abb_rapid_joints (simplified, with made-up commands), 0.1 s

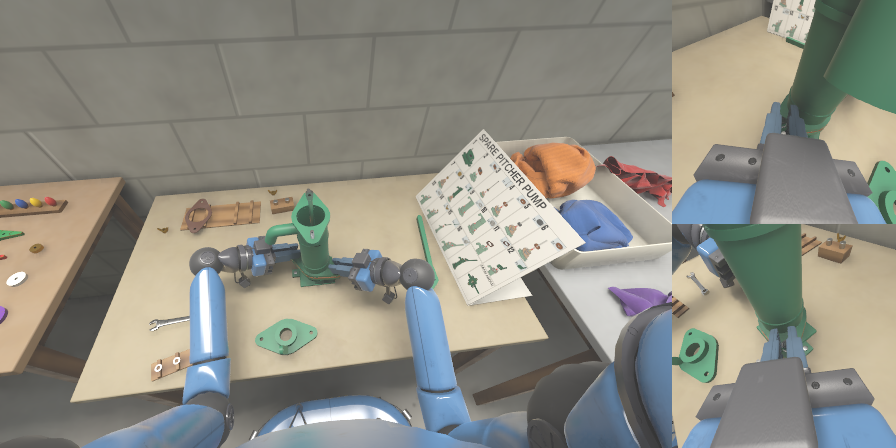R joints 0 -8 121 50 -75 -54, 478 -52 76, 48 74 -48, 84 -54 0, 12. L joints 6 8 98 68 -85 -72, 539 59 76, 28 -90 -34, -96 -30 0, 12. Torso joints 516. Base. Camera 104 -9 716, 63 -7 -77, -11 -99 0
T_ROB_R: MoveAbsJ [0.2,-8.2,120.7,49.9,-75.1,-53.7], v10, fine, tool0;
T_ROB_R: g_MoveTo 12.4;
T_ROB_L: MoveAbsJ [6.3,7.6,97.5,68.0,-85.3,-71.8], v10, fine, tool0;
T_ROB_L: g_MoveTo 12.3;
Set_torso [515.6];
Set_base [0.0,0.0,0.0];

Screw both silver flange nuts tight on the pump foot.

T_ROB_R: MoveAbsJ [-8.7,-15.0,126.3,32.1,-58.0,-34.4], v800, fine, tool0;
T_ROB_R: g_MoveTo 22.4;
T_ROB_L: MoveAbsJ [6.5,18.0,83.1,71.6,-100.1,-81.4], v600, fine, tool0;
T_ROB_L: g_MoveTo 22.3;
Set_base [0.3,-0.1,0.0];
